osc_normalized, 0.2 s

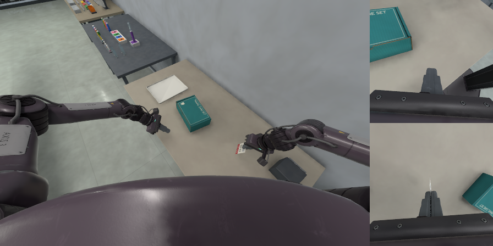R 332 -326 185, 23 16 -96, 41 88 24, 0. L 471 81 140, -15 -70 -70, -99 11 10, 0. Base. Camera 123 -5 790, 52 -3 -85, -5 -100 0

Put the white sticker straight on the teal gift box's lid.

[0.125, 0.344, -0.017, 0.048, -0.079, -0.300, 0.99, 0.002, 0.001, -0.001, 0.000, 0.000, 0.000, 1.00, 0.000, 0.000, 0.000]
